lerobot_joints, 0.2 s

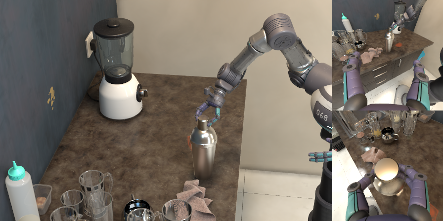R joints 149 -4 -33 126 113 -49 -39, 379 -264 219, 75 18 -64, 19 -98 -6, 31, tips 0 -22 96, 8 20 96, -8 20 96. L joints 151 78 39 127 -19 -35 26, 291 123 312, 26 -92 -30, -96 -26 -4, 83, tips 0 50 96, 8 -49 97, -8 -49 97. Torso joints 372. Camera 1277 838 1249, -46 -68 -57, -81 58 -3
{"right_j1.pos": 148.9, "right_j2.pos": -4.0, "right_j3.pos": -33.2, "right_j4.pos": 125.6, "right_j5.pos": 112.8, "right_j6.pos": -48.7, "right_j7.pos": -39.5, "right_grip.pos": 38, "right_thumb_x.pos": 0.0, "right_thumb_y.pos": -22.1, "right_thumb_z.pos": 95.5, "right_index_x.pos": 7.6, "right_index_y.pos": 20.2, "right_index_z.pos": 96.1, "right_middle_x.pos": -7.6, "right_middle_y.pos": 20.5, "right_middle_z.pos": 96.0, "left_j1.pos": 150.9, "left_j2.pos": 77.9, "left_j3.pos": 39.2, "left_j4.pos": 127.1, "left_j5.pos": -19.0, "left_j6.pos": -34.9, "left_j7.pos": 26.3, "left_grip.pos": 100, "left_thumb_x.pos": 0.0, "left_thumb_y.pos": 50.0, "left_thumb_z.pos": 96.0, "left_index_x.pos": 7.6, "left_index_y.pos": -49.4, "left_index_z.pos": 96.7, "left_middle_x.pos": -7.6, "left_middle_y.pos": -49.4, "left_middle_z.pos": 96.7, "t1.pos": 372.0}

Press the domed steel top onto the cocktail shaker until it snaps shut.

{"right_j1.pos": 148.4, "right_j2.pos": -6.0, "right_j3.pos": -32.6, "right_j4.pos": 127.0, "right_j5.pos": 116.3, "right_j6.pos": -48.6, "right_j7.pos": -42.5, "right_grip.pos": 20, "right_thumb_x.pos": 0.0, "right_thumb_y.pos": 8.4, "right_thumb_z.pos": 81.2, "right_index_x.pos": 7.6, "right_index_y.pos": -6.2, "right_index_z.pos": 83.6, "right_middle_x.pos": -7.6, "right_middle_y.pos": -5.0, "right_middle_z.pos": 85.3, "left_j1.pos": 151.0, "left_j2.pos": 78.0, "left_j3.pos": 39.2, "left_j4.pos": 127.0, "left_j5.pos": -19.1, "left_j6.pos": -34.9, "left_j7.pos": 26.3, "left_grip.pos": 100, "left_thumb_x.pos": 0.0, "left_thumb_y.pos": 50.0, "left_thumb_z.pos": 96.0, "left_index_x.pos": 7.6, "left_index_y.pos": -49.4, "left_index_z.pos": 96.7, "left_middle_x.pos": -7.6, "left_middle_y.pos": -49.4, "left_middle_z.pos": 96.7, "t1.pos": 372.0}
